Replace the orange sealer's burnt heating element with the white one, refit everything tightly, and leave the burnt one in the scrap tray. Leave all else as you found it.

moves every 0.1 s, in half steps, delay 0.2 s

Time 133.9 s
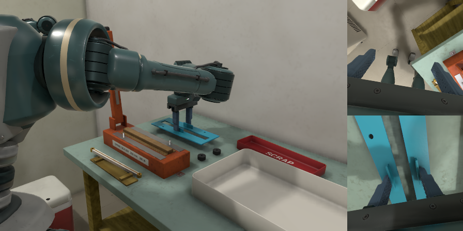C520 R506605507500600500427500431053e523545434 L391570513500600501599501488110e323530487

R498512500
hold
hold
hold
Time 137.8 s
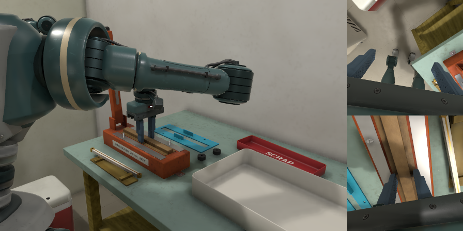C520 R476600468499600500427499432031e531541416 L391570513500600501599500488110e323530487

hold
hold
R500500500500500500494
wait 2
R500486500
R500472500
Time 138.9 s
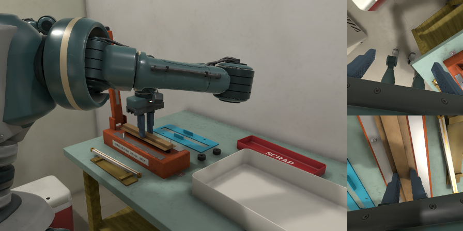C520 R476594468499600500427499432020e531540416 L391570513500600501599500488110e323530487

R560486568
R556500579
R542526567e490506533
R528552550502500498500
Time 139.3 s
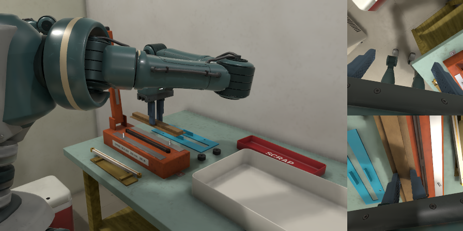C520 R485588478498600500427498432020e531538418 L391570513500600501599501488110e323530487

R513570526
R504578507
R500576498
R498564498
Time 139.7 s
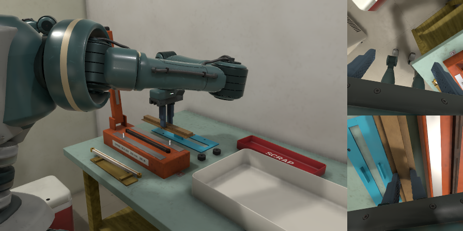C520 R492597489499600500427499432020e529541423 L391570513500600501599501488110e323530487

R498546498
R500526500500500500511
R500514500
hold
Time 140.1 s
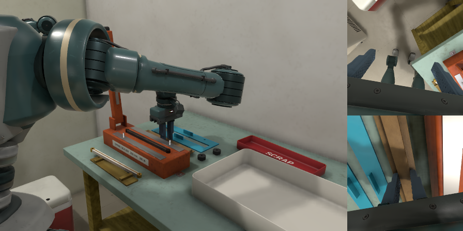C520 R492611489499600500427499432020e528545423 L391570513500600501599501488110e323530487

hold
hold
hold
R500480500
R500460500
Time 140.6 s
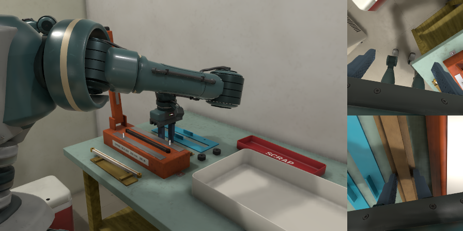C520 R492613489499600500427499432031e528546424 L391570513500600501599500488110e323530487

R500436500
R500420500
R498408498
R494406491
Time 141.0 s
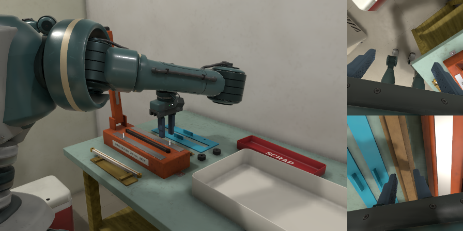C520 R492603489499600500427500432031e529543423 L391570513500600501599501488110e323530487

R478422470
R459444447
R448470433
R445490429
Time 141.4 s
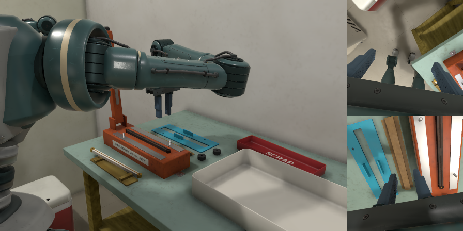C520 R488584484499600500427499432031e530538422 L391570513500600501599501488110e323530487

R453498438
R467498456
R483500477
hold
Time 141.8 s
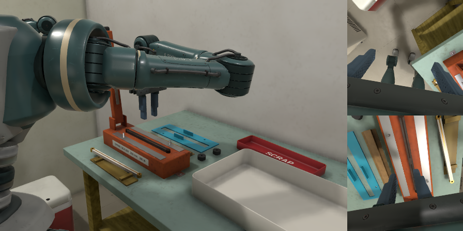C520 R478581470500600500427500432031e531536418 L391570513500600501599500488110e323530487

hold
hold
R498516500500500500492
R498534500
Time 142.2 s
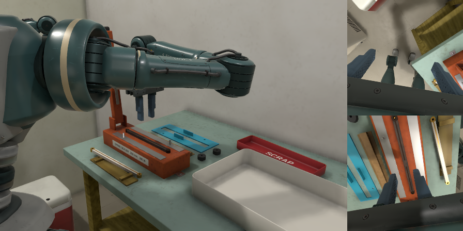C520 R477581468499600500427499432031e531536417 L391570513500600501599500488110e323530487

R500552500
R500560500e499508496
R498556500
R500546500
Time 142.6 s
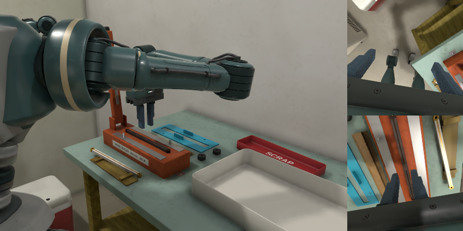C520 R476590468500600500427499432023e531538417 L391570513500600501599500488110e323530487

R500534500
R500522500
R500512500
R500504500
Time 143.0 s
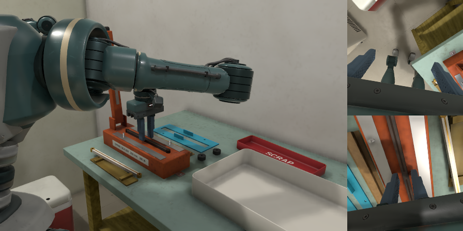C520 R476599468500600500427500432023e531540417 L391570513500600501599500488110e323530487

hold
R500500500500500502483
R500500500
hold
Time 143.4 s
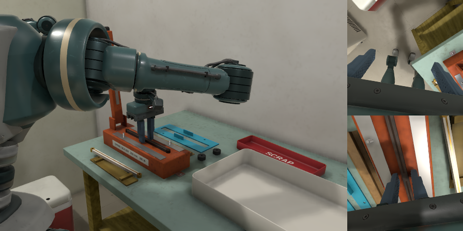C520 R476600468500600500427500432023e531541417 L391570513500600501599500488110e323530487

hold
hold
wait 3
R500484500
R500466502
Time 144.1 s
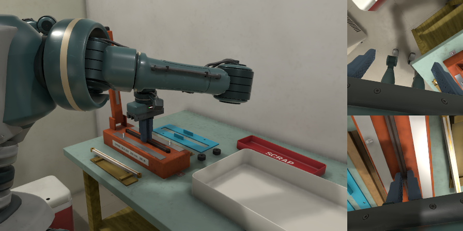C520 R476600468499600500427499432010e531541416 L391570513500600501599500488110e323530487

R506444501
R518434498
R552454496
R589482495500502500500
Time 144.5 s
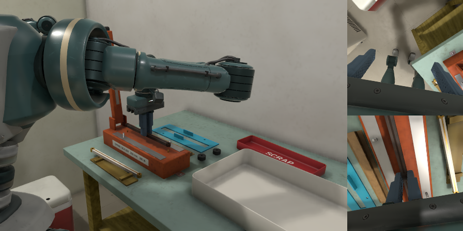C520 R477593469499600500427499432010e531539416 L391570513500600501599500488110e323530487

R607496493500504500500
R609502493500504498500
R605502494
R607502493500502500500
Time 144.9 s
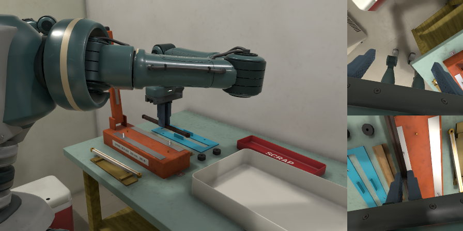C520 R494587467498600500426499433010e534532403 L391570513500600501599500488110e323530487

R607502493500504500500
R607502493500504498500
R607502493
R609502493500502498500
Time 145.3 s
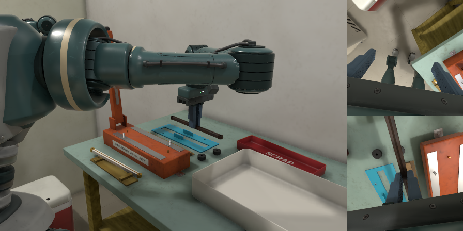C520 R517587466498600500424499435010e534527392 L391570513500600501599500488110e323530487

R609502493500504500500
R609504493500504500500
R607504493500502498500
R607502493500502498500
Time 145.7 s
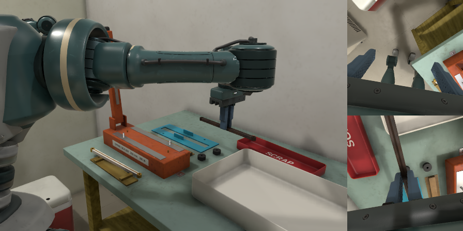C520 R541588464498600500423499437010e534526390 L391570513500600501599500488110e323530487

R607500495500504498500
R605502496
R593502496500502498500
R575500497500502498500
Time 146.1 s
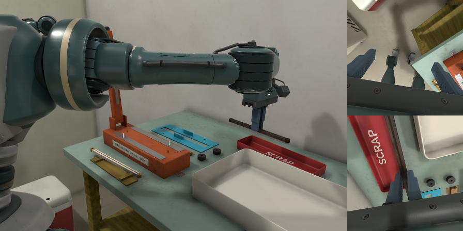C520 R565588463498600500421499439010e534529395 L391570513500600501599500488110e323530487

R543500500
hold
hold
hold
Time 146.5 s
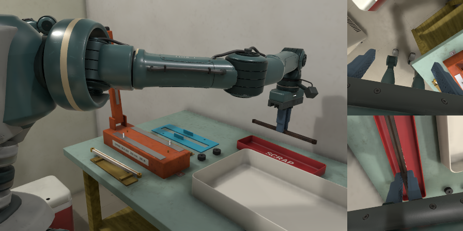C520 R581589462498600500420499440010e534533404 L391570513500600501599501488110e323530487

R500500500
hold
R498510500
R496530501
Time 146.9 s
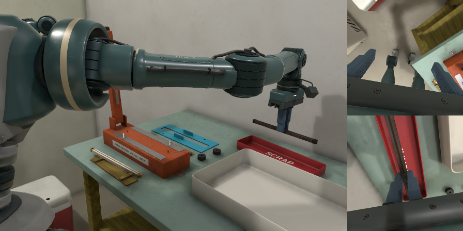C520 R581589462499600500420499440010e534533404 L391570513500600501599501488110e323530487

R494554499
R492576500e501508504
R494580501502500502500
R498568500
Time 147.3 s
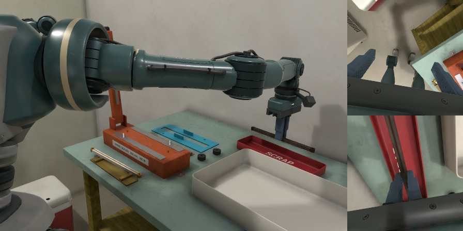C520 R580597462499600500420499440010e534534404 L391570513500600501599500488110e323530487

R500550498
R500532498
R500518500
hold
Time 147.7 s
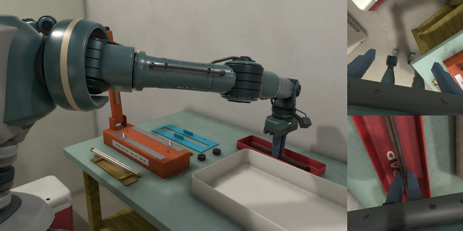C520 R580611462499600501420499440010e533537406 L391570513500600501599500488110e323530487

hold
hold
R500502500500498500510
R500500500
hold
